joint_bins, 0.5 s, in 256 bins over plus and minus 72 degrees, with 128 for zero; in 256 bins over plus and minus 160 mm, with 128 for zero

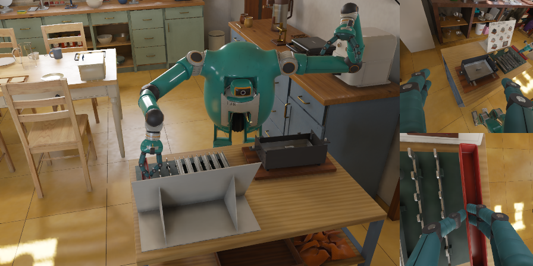R joints 71 55 -42 66 60 -84 95, 647 -388 59, 30 -13 -95, 22 -95 20, 0, tips 0 -7 145, 12 7 146, -12 7 146. L joints 4 85 82 117 -66 108 -64, 269 420 431, 72 -26 -65, -24 -96 12, 126, tips 0 75 145, 12 -74 147, -12 -74 147. Torso joints 470. Base. Camera 1813 -82 940, -86 -7 -51, -6 100 -3

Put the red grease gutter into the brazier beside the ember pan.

131 129 130 129 129 123 127 0 128 132 125 128 124 126 128 125 126 128 128 128 128 128 128 128 255 128 128 128 128 128 128 128 128 128 128 128 128 128
